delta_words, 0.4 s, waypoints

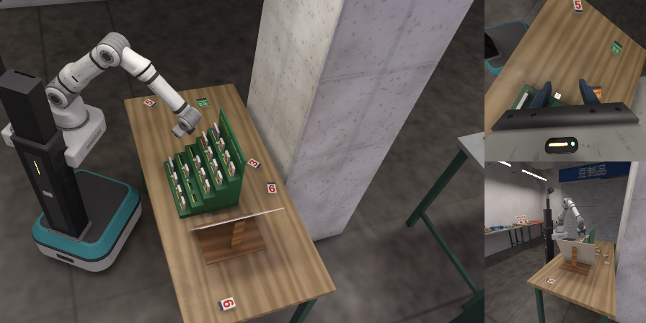R -112 1394 1318, -19 84 50, 60 -30 74, 55. Base. Camera 1572, 9 77 64, 99 -11 0

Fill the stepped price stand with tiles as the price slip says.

R right 20 down 10 away 60 tipnear 12 ccw 36 tipright 2 B500500500
